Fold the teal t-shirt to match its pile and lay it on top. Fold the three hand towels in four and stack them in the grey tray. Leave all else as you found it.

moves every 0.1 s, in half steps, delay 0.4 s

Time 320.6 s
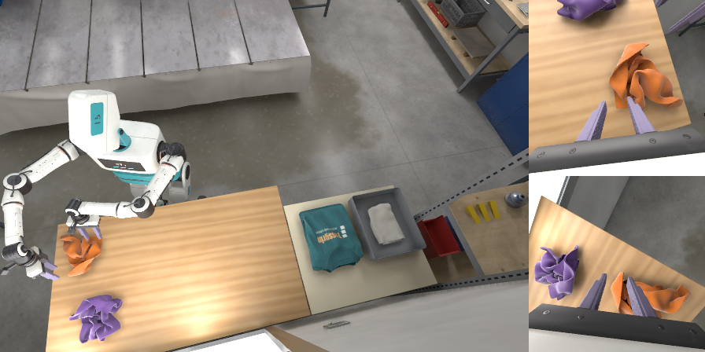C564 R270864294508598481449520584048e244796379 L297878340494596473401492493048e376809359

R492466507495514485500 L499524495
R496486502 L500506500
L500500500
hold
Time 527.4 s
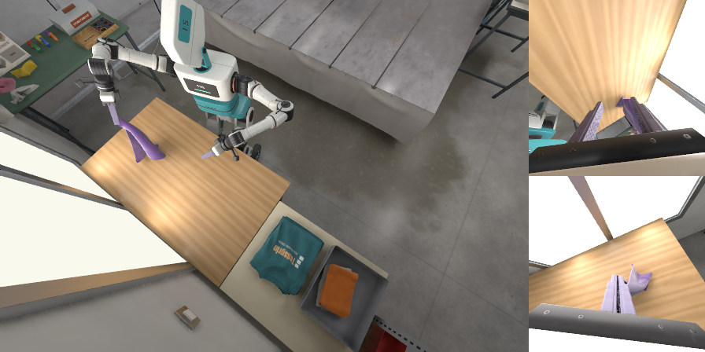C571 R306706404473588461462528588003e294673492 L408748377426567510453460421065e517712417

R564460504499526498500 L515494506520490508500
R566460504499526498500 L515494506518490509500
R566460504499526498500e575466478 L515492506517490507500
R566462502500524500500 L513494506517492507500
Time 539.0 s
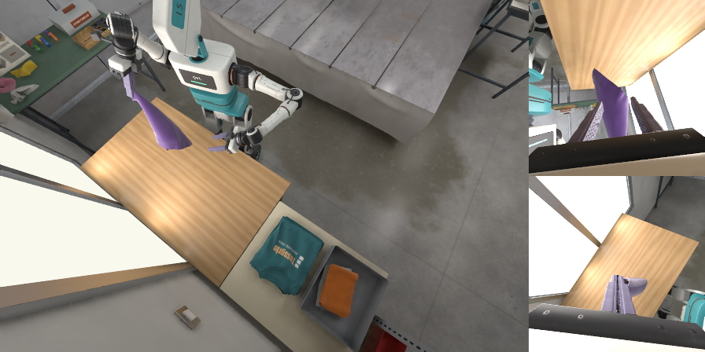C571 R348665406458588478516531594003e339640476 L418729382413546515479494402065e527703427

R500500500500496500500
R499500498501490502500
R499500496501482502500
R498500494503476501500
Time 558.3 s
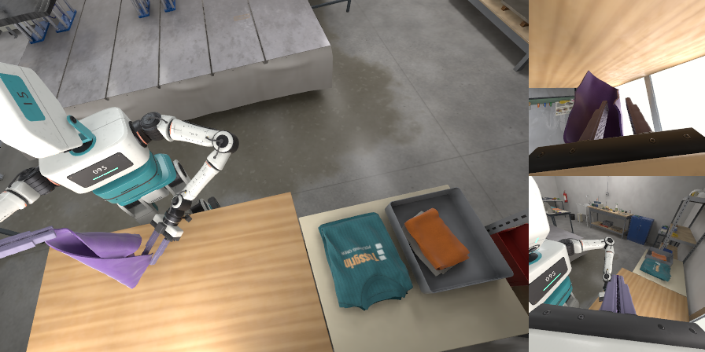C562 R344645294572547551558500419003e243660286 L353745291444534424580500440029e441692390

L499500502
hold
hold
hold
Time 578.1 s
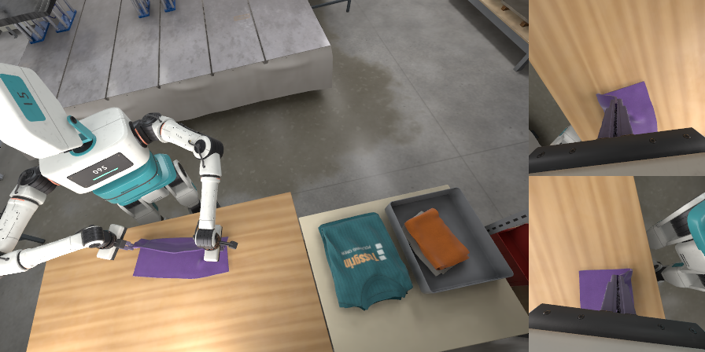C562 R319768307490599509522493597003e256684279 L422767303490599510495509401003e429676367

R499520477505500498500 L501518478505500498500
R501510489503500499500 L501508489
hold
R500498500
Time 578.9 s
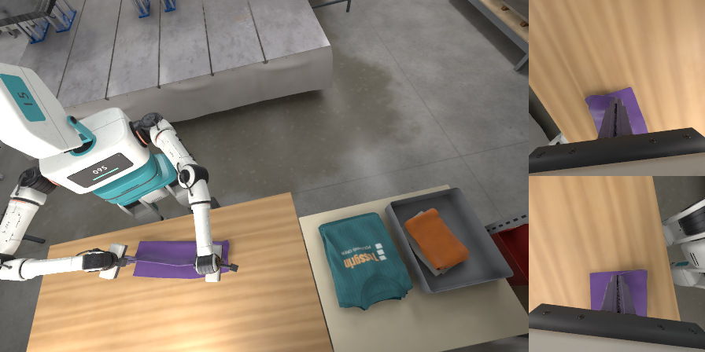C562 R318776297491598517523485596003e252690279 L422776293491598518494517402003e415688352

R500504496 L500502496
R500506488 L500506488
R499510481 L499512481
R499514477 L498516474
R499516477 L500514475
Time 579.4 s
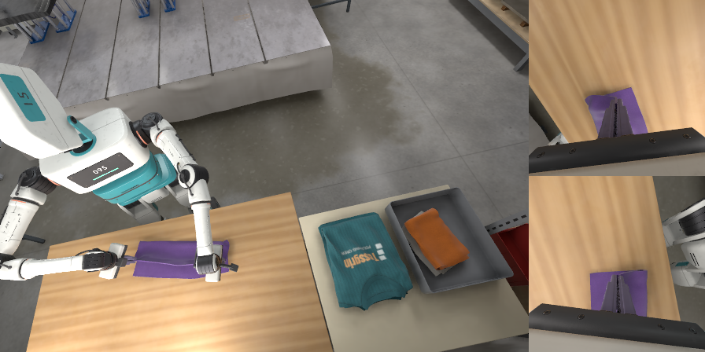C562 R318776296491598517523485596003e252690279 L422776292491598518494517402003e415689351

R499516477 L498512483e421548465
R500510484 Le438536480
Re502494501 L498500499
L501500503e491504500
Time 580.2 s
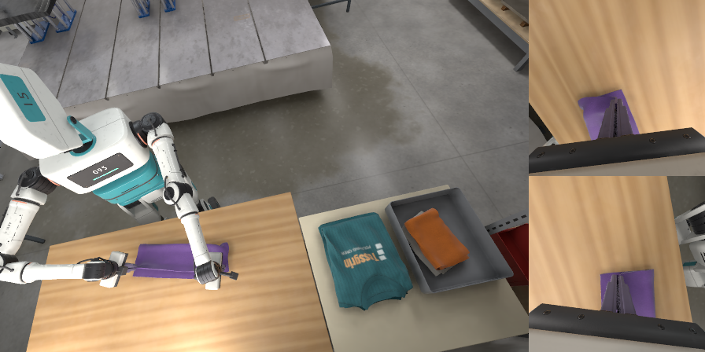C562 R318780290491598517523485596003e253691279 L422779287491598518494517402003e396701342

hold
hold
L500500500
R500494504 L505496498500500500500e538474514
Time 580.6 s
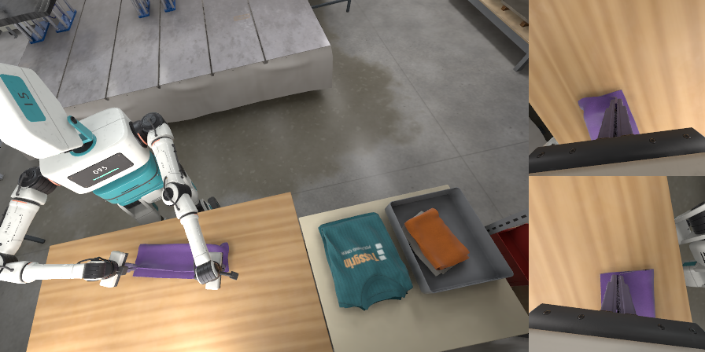C562 R318780290491598517523485596003e253691279 L421779287491598518494517402003e396702342

R501490507499500502500 L503490504498500499500e576448533
R501486507497500501500 L499486518
R501486507 L497480510495498502500
R499484511496500500500 L498486512496498500500
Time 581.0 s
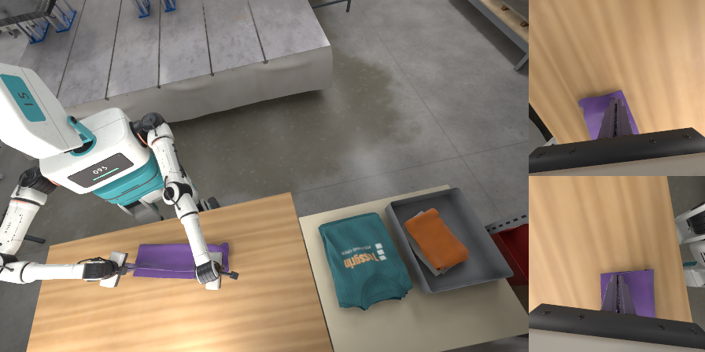C562 R318780290491598517523485596003e253691279 L421779286491598517494517402003e396701342

R501470519493498501500 L502470522492498498500
R501456530490498501500 L500458532490498497500e570440564
R502450538488498500500 L502452542489498496500
R503450540488496500500 L499452547489498494500
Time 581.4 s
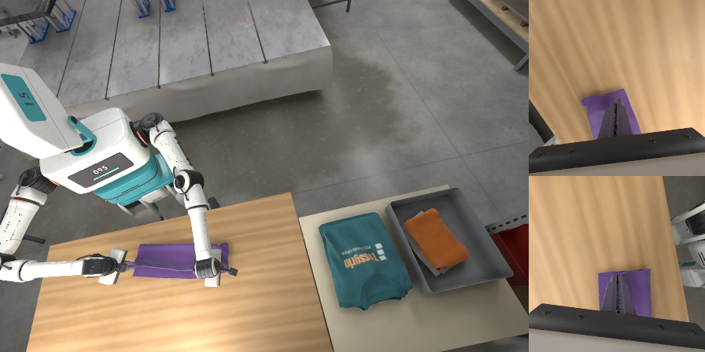C562 R318777292490598515523487597003e253690279 L422777288492599515495515401003e410691348

R502452542490494501500 L501454553489496494500
R504452543490494501500 L500454557489496494500
R505456544490494501500 L503458561491496495500
R506462542493494501500 L503462561493496496500
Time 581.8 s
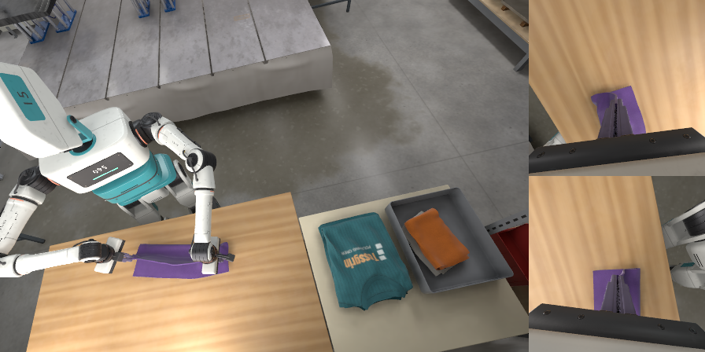C562 R319766299490599505521497598003e254682279 L422766297496600505497505400003e427675365

R505468541493494501500 L505468565493494496500
R506476542493492501500 L505476569494492494500
R509486542493490501500 L504486571493492496500e527512583
R510494540493490501500 L506494572495492497500e527528588
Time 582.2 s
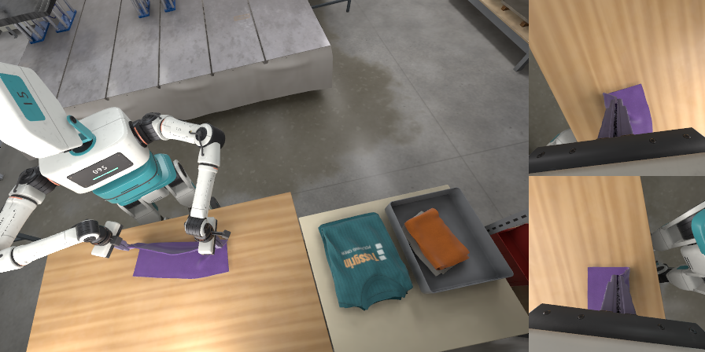C562 R319757308490599498517504598003e258678280 L423757308500600498500498400003e434668378

R512500536494490499500e545484509 L510502574495490497500
R512504536494490499500e547486510 L509504571495490497500
R513506535496488500500 L506508572496490498500e510532585
R514510533496486500500 L508510573498488499500e506548584
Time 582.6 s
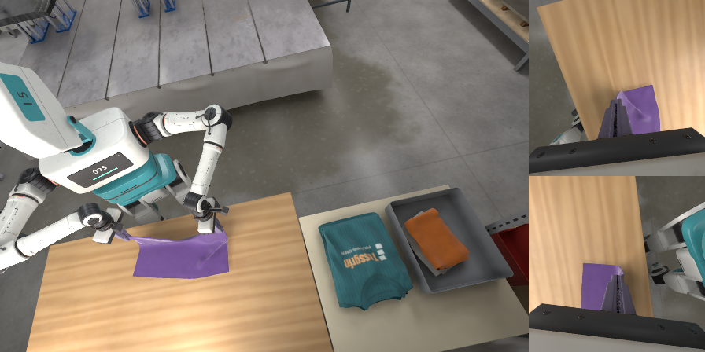C562 R321753317490599492511509599003e266673280 L424753323504600492506492401003e440666396

R512512527496488498500 L507512561498490499500e501540576
R508510518498492499500 L507512545498492499500e497524555
R504506509498496499500 L503506524
L500502509500498500500
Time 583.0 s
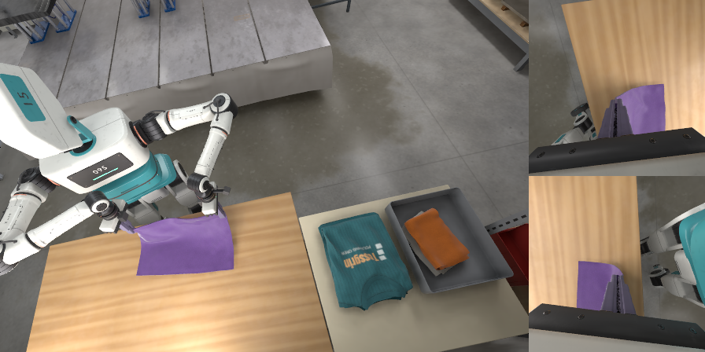C562 R324754326491599486501514599003e278671283 L426754341507599488514487402003e443675420

R500502500500498500500
hold
hold
hold
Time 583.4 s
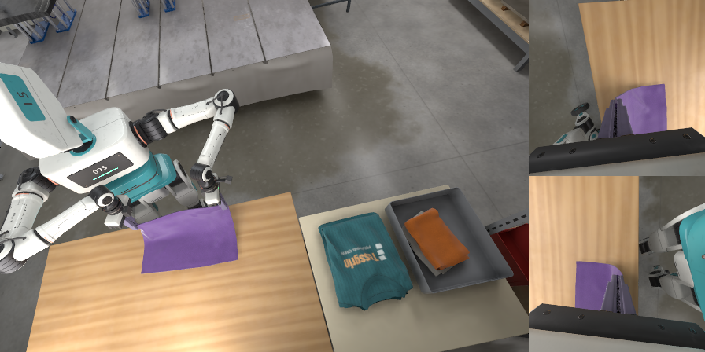C562 R325756328492599485498515599003e282671284 L427756348508599487517486403003e443678427

hold
hold
hold
hold
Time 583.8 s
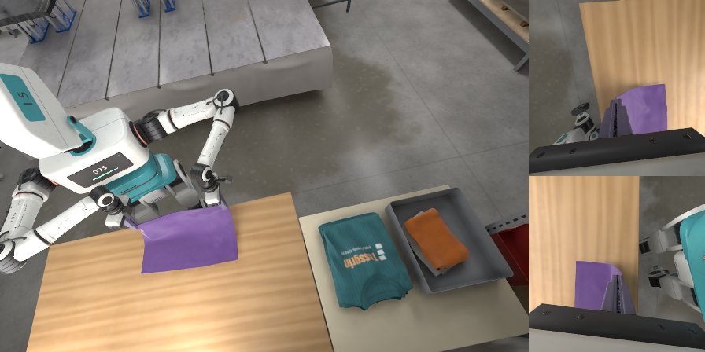C562 R325756328492599485497515599003e282672284 L426756348508599487518486403003e443679428

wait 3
R500502496502502501500 L503502490502500501500
R500506491506506501500 L504506477506504501500
R502510485511508501500 L505510462509506500500
R503514479511508501500 L505514453511506501500
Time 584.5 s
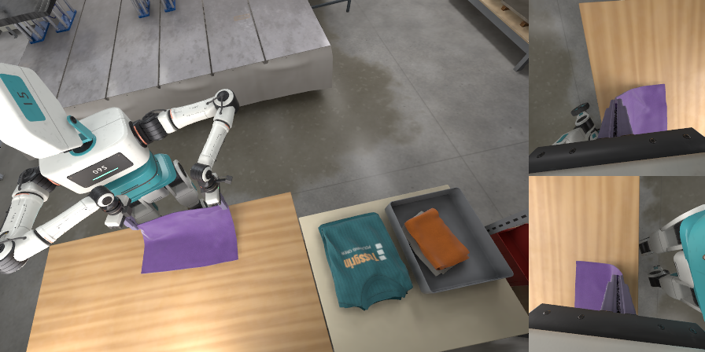C562 R325756328492599485497515599003e282672284 L426756348508599487518486403003e443679428

R502518471511506501500 L506516451512504502500
R502520467511504501500 L506520451511502501500
R504524463511504501500 L505524453511500501500
R504526459511506501500 L506526455511500501500e488492427
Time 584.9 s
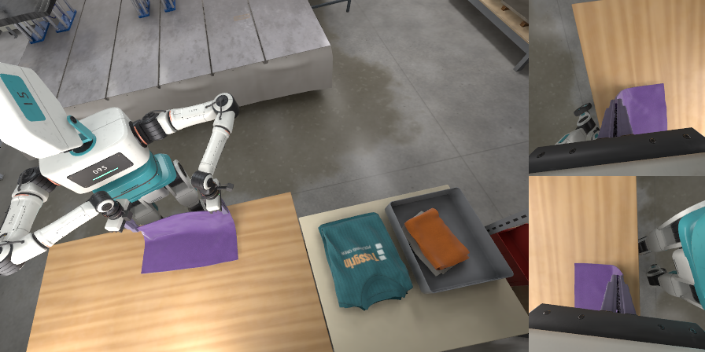C562 R326757326491599491502509600003e279673283 L427758342507600493514492401003e444676420

R504528456509506500500 L505528457509500500500e486498430
R504530456509506500500 L504528459507498499500
R505530457509508500500 L503532461509498500500
R505532457509508500500 L504532459510500503500
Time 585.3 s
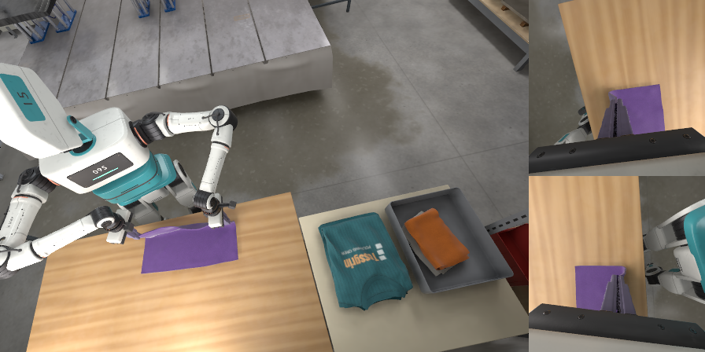C562 R327763317489599500507500600003e270680280 L429763330505600503513502401003e442673398

R504532456508508502500 L504532456508500502500
R504532456508508502500 L504532456507500499500
R505534457504506500500 L505532457505500498500
R506534455500506500500 L506532455
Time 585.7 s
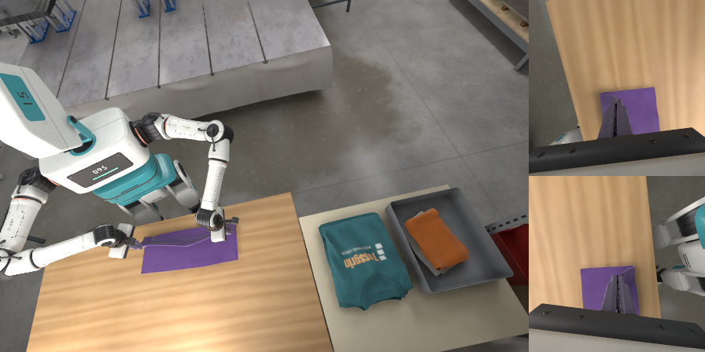C562 R327769309489599507511494599003e267683279 L430769322504600509514508401003e439675387

R505534455 L505534455498500499500
R505532455496504500500 L504532456496500500500
R504526463494504499500 L504526463496500500500
R503518474 L504518472496500500500
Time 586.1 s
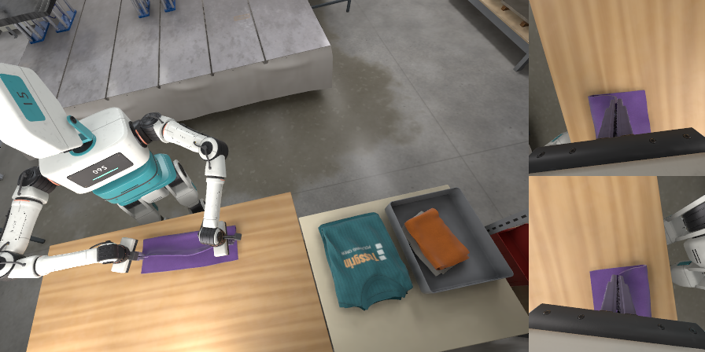C562 R328777299488598513517490598003e265689279 L431776312503599514514514402003e434681374

R502510485 L502510485
L500504496498500499500
L500500500
hold
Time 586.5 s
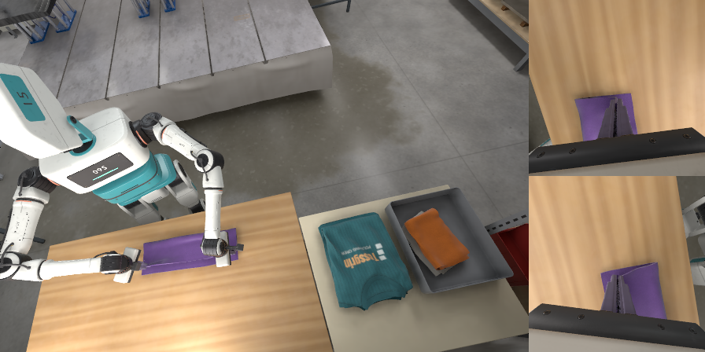C562 R329782290488599510519492598003e266692279 L432783304503599512514511402003e429687366

hold
R499500497 L501494498
R499494497 L501488498
R500486496 L500482496
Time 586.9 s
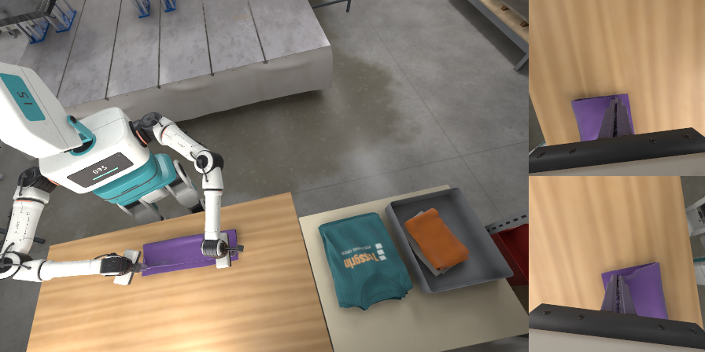C562 R329783289488599510519492598003e266692280 L432783303504599510514510401003e428688365

R502484492497500501500 L500482491
R502494488496500500500 L502494488500500500500
R501506487496500500500 L502508488498500499500
R500512488496500500500 L501514489496500498500
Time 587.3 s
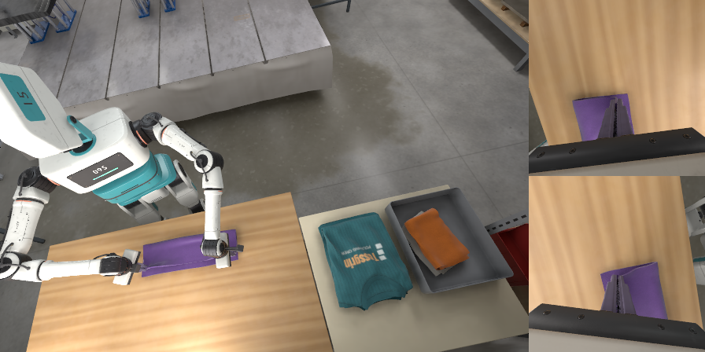C562 R329781289488599510519492598003e266692279 L432781302504599510514510401003e428687365

R502512492496500500517 L500512491494500499517
R501506489492500498500 L501508489491502500500
R502504483488500498537 L502502483489502499537
R503502479488500498500 L503498479488500498500
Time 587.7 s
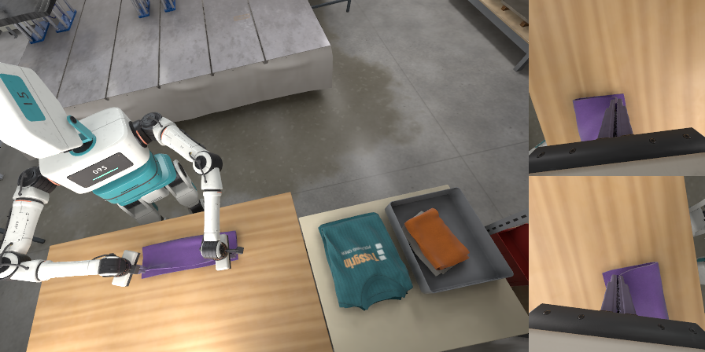C562 R330781286488599507519495598003e266691279 L432781300504599509514509401003e427687364

R503502479488498498540 L503498479488500498540
R503498479488498498531 L503498481488500500540
R502494480489500499514 L502494480489500499522
R502486488493500501500 L501486487492500498500
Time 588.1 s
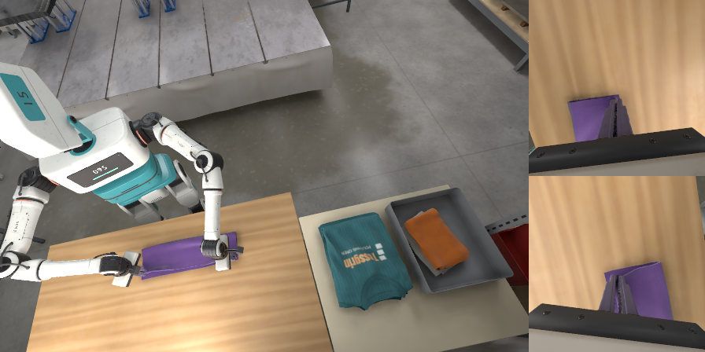C562 R330783283489599500519502598029e266691279 L433782296505600501513500401018e429687365

R501474494496500500500 L501476494
R501458498496500500500 L501462498497500501500
R501448498496502500500 L500448500497500501500
R504446502496506498500e497466501 L497442501497500501500
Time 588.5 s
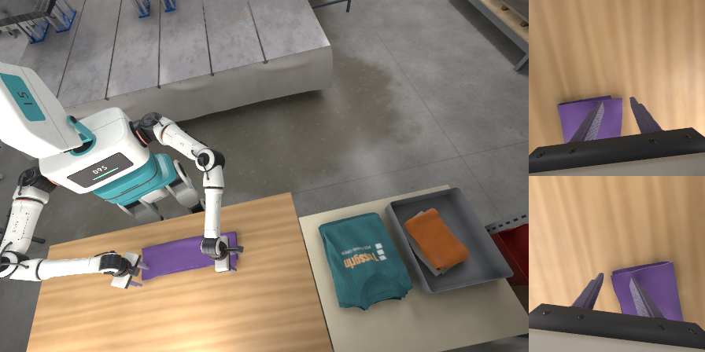C562 R331782279490599493518509598062e266690279 L433781292506600494513493401062e430687366

R506446506498512499500e499464502 L492444502
R508446507498518499500 L490446506498500499500
R509448509496522498500 L489450508e504468514
R509458509496520498500 L489460508e501472510
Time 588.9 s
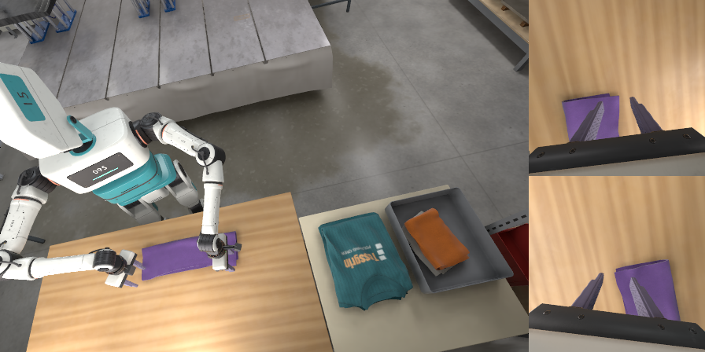C562 R331771279491599489520512597062e265683279 L433770292506599491513490401062e432681370

R507474508498514499500 L493474505e501484507
R504488505500508500500 L496488503e500490504
Le500500500
hold
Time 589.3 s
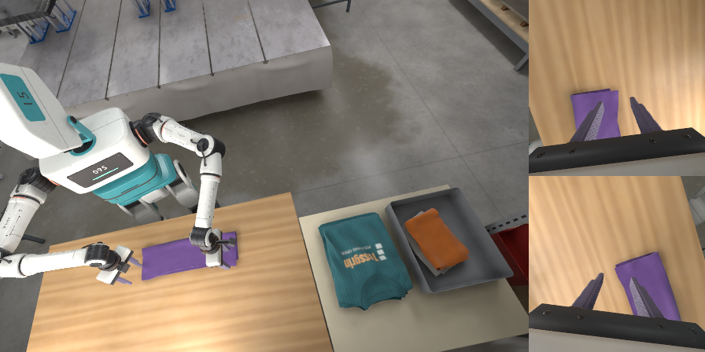C562 R333761280491599488533514593062e266678280 L431760293507599490513489401062e432676372

L500500500
R500500500501502498500 L500500500500502500500
R501500498499516497500 L500500500500506500500
R503500499496532495500 L500500500500512500500
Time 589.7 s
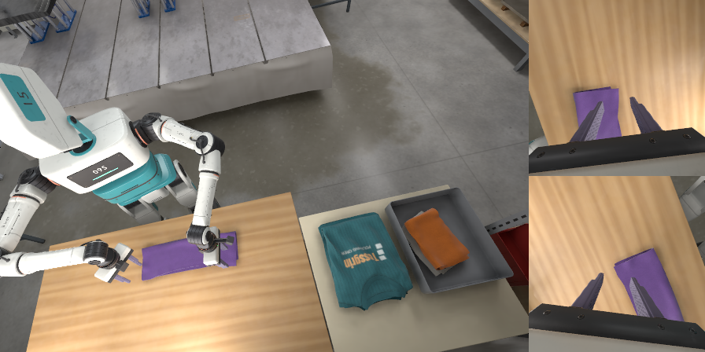C562 R333758281490599488538514591062e267676280 L430758294507599490513490401062e433673373

R507500499492550493500 L498500499503518499500
R508500498491564491500 L498500499504522497500
R508502498492570489500 L496500498504526497500
R508500498491572488500 L494502499503526499500
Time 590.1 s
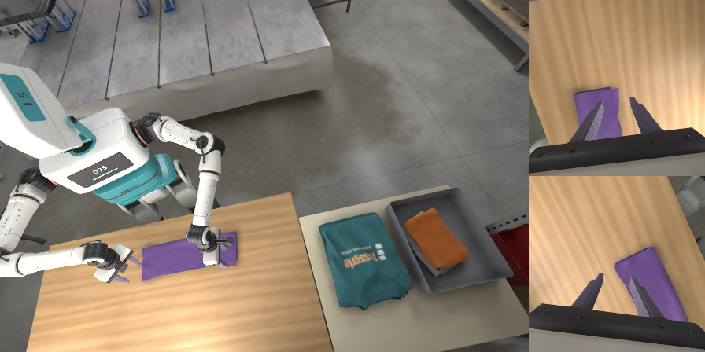C562 R333758281491599489546514588062e266677280 L430758294506599490510490401062e433674373

R509500500491572488500 L491502500503526499500
R508498502491572488500e508492502 L488500500503526499500
R508500502490572485500 L487500499503526499500
R507500504490570485500 L487502499503526499500
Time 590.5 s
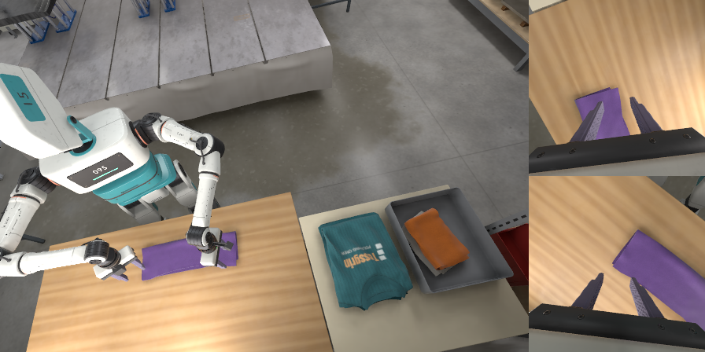C562 R335758280492599486586514549062e268677280 L429758293506599491489492401062e432674372

R505500507490570485500 L485502498505526498500
R506500510491572484500 L483500498505526498500
R508500514491572484500 L482500499503526499500
R511500517492572482500 L481502501503524499500
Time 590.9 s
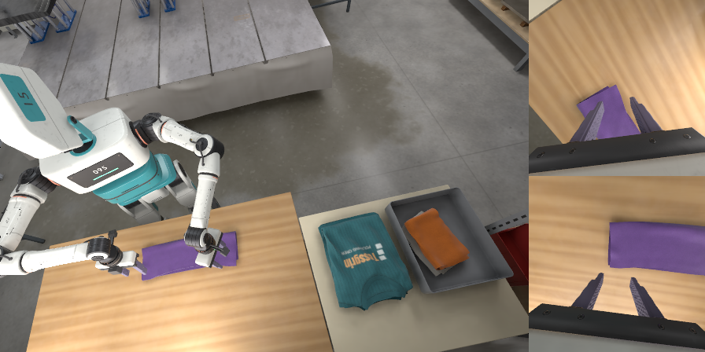C562 R337758281494598483600506497062e269676280 L427758293505600493470494405062e432675371

R513502521492570482500 L481502501504526500500
R513504521492570482500 L478502499504526502500
R517504523491570479500 L478502499502526501500
R522504526491570479500e527500506 L477502501503526499500e495496493
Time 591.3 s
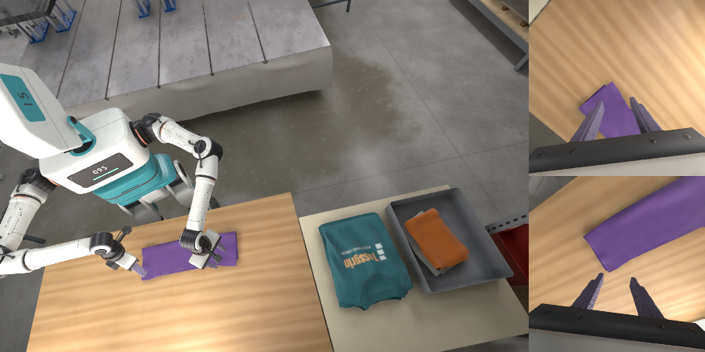C562 R339758284496598478583492445062e271676281 L423758293505600495452498413062e430675369

R528504524492570477500 L477502501504526500500e491494491
R531504522492570477500 L475504500504526502500
R535506524493570476500 L472506501504526502500
R541508525491568475500 L465508501504528500500
